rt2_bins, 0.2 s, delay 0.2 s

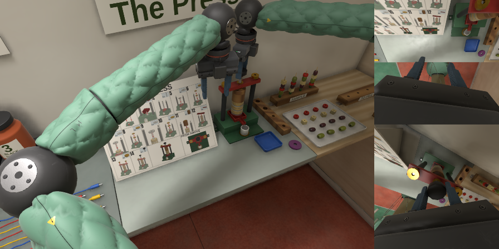R 873 -150 267, 0 0 -100, 62 -78 0, 42. L 743 25 312, 0 0 -100, -23 -97 0, 57. Base. Camera 238 300 725, 69 -24 -69, -38 -92 -6

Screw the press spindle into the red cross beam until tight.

0 128 128 128 128 128 40 173 128 128 128 128 128 128 123 128 128 128
